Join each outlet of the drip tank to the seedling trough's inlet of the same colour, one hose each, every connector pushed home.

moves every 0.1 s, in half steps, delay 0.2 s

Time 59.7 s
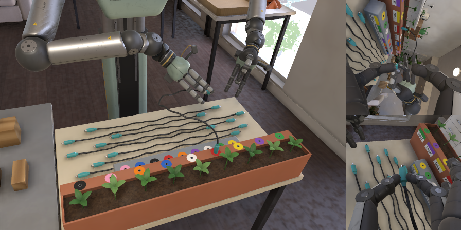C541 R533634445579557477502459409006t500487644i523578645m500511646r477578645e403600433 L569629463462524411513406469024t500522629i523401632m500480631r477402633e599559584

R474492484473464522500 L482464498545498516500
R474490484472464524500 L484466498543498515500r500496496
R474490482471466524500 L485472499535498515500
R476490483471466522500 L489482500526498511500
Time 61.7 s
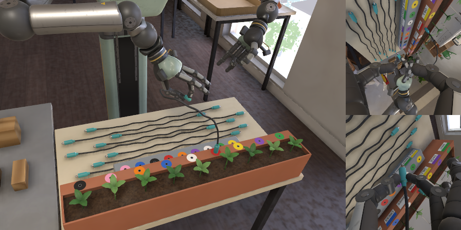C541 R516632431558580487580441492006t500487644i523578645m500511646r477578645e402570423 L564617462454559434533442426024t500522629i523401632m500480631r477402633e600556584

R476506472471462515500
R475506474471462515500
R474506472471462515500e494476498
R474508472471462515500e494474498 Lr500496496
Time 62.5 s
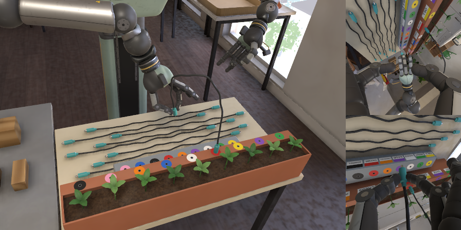C541 R507636418548586482575471560006t500487644i523578645m500511646r477578645e399562422 L564617462454559434533442426024t500522629i523401632m500480631r477403634e600556584

R478510471474466514500 Lr500496497
R484514467476468513500
R493522459482476509500t500527485m500458470
R504532453490486505500 Lr500496496
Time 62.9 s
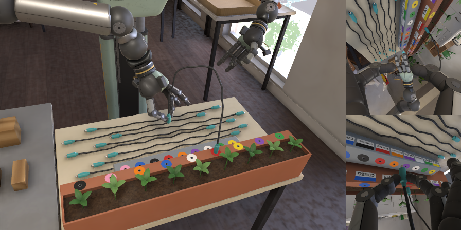C541 R502638411544587477556493582006t500487644i523578645m500511646r477578645e398560422 L563617462454559434533442426024t500522629i523401632m500480631r477402634e600556584

R514538448495494502500
R518538449 Lr500496497
R514530460e526512499
R507518473
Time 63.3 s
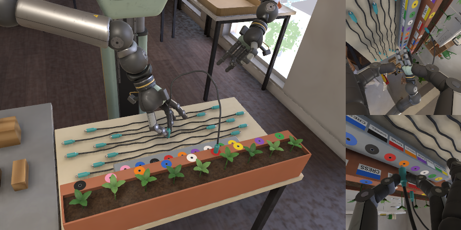C541 R504644402544586475548501588006t500487644i523578645m500511646r477578645e400563422 L564617462454559434533442426024t500522629i523401632m500480631r477401632e600556584

R503506484
hold
R497500501
hold
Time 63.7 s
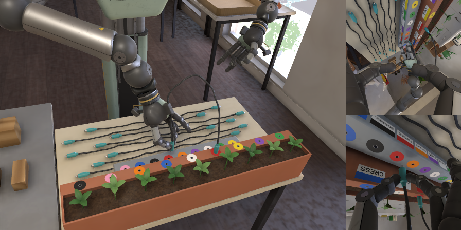C541 R506650395544586475548501588006t500487644i523578645m500511646r477578645e404565422 L564617462454559434533442426024t500522629i523401632m500480631r477397629e599556584

hold
hold
hold
hold
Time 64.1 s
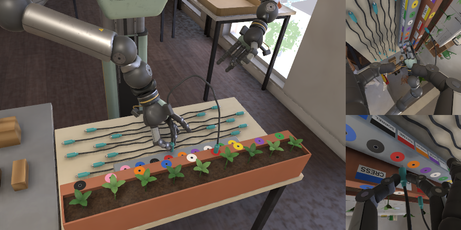C541 R506650395544586475548501588006t500487644i523578645m500511646r477578645e404565422 L564617462454559434533442426024t500522629i523401632m500480631r477397629e600556584

hold
hold
R496500499501500498500
R493504495504500495500
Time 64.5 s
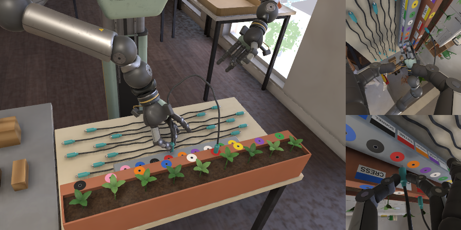C541 R506650395544586475548501588006t500487644i523578645m500511646r477578645e404565422 L564617462454559434533442426024t500522629i523401632m500480631r477397629e600556584

R491506495504500495500
R491508495504500495500
R493508495505498493500
R493508495505498493500
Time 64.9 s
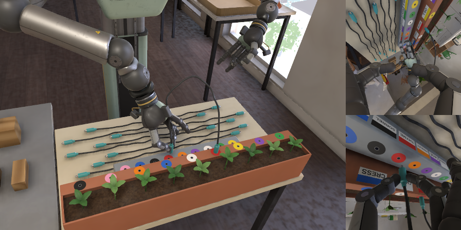C541 R506651394546586476548498588006t500487644i523578645m500511646r477578645e402566422 L564617462454559434533442426024t500522629i523401632m500480631r477397629e600556584

R493506495504500495500
R492508497503500497500
R494508498503500497500
R496508499
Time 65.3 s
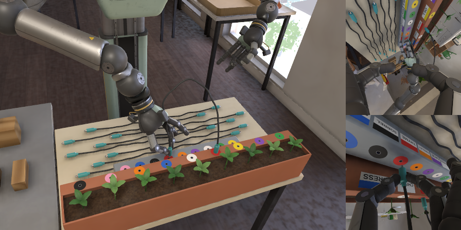C541 R505653392550584480548493588006t500487644i523578645m500511646r477578645e399569423 L563617462454559434533442426024t500522629i523401632m500480631r477397629e600556584

R497508501
R497508501
R497506501
R497508501
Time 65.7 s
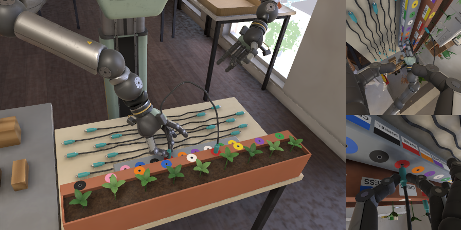C541 R504655392550584481547492588006t500487644i523578645m500511646r477578645e399570423 L564617462454559434533442426024t500522629i523401632m500480631r477397629e599556584

R497508501
R497508501
hold
hold
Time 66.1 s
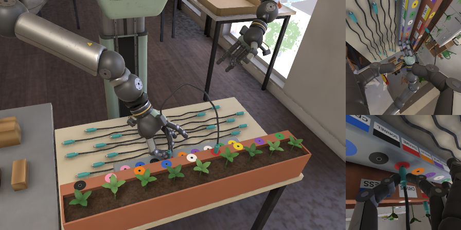C541 R504656392551584480548492588006t500487644i523578645m500511646r477578645e399571423 L563617462454559434533442426024t500522629i523401632m500480631r477397629e600556584

hold
hold
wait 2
R497510501
R497516501
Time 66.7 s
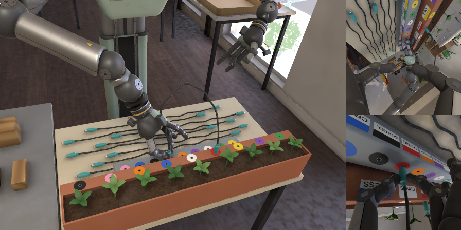C541 R504656392551584480548492588006t500487644i523578645m500511646r477578645e399571423 L564617462454559434533442426024t500522629i523401632m500480631r477397629e600556584

R497518503
R495520502502500501500
R495520502
R497518501
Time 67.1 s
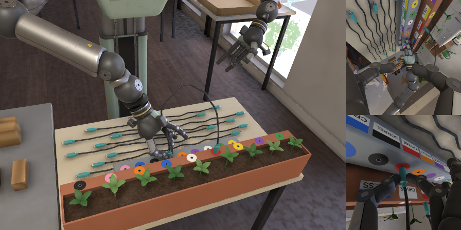C541 R505656392551584480548492588006t500487644i523578645m500511646r477578645e399571423 L563617462454559434533442426024t500522629i523401632m500480631r477397629e600556584

R497518503
R495520502
hold
Rt500527484m500459471
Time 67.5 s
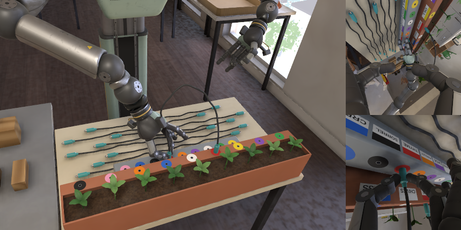C541 R505658392551584480548491588006t500488644i523578645m500511646r477578645e399572423 L563617462454559434533442426024t500522629i523401632m500480631r477397629e600556584

hold
hold
R497506501t500516493m500474487
R497510503t500501500m500497500
R497508503t500499500m500499500
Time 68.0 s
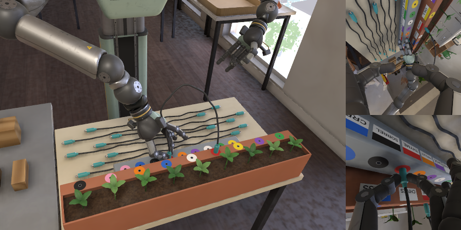C541 R504657392551584481547491588006t500488643i523578645m500512646r477578645e399572423 L563617462454559434533442426024t500522629i523401632m500480631r477397629e600556584

R497502503t500499500m500499500
R497496501t500499500m500499499
R497490501t500499500m500500499
R495486502t500496500m500503499
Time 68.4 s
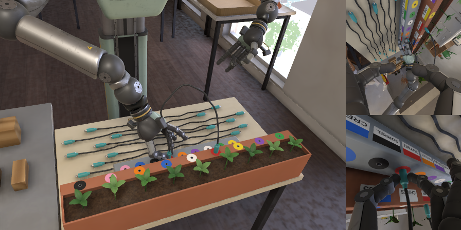C541 R504658392551584481547491588010t500486644i523578645m500514647r477578645e399572423 L564617462454559434533442425024t500522629i523401632m500480631r477397629e600556584

R490484505t500495500m500503499
R483476507t500497500
R477468511t500498500i500510495m500503500r500510495
R471460522t500498501i500516491r500515491
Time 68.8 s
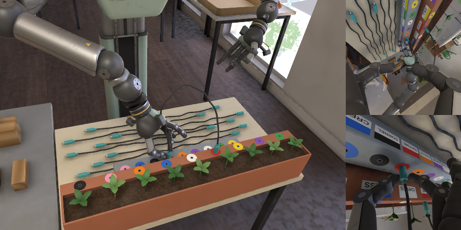C541 R503655393551584481548491588016t500483644i523578645m500516646r477578645e398571423 L564617462454559434533442426024t500522629i523401632m500480631r477397629e599556584

R465458532i500516490r500519488
R460460547t500498501i500514490m500501501
R457466563i500510492r500510493e454480511
R456472569i500507495r500507495e457480513
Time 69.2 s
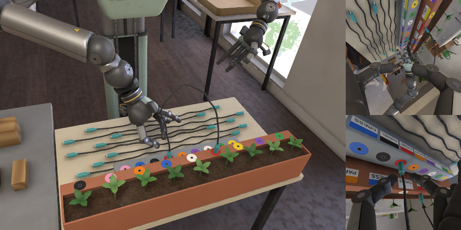C541 R495646400551584481548491588021t500480645i523594635m500519646r477595635e387566425 L564617462454559434533442426024t500522629i523401632m500480631r477397629e599556584

R460476571i500504497
R470484555500500500500i500503498r500502498
R479490537r500501499
R489496519r500502498
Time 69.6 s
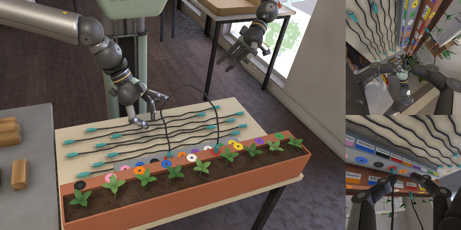C541 R488641413551584481548491587022t500480645i523601630m500519647r477601630e380563427 L563617462454559434533442426024t500522629i523401632m500480631r477397629e599556584

Rr500503497
hold
hold
R493492514
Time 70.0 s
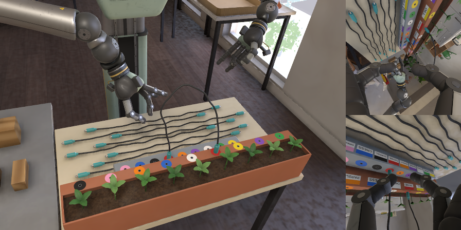C541 R486640416551584481548491587022t500480645i523603629m500519647r477601631e377563428 L564617462454559434533442426024t500522629i523401632m500480631r477397629e600556584

R485486531
R478478551
R476472563
R479476554
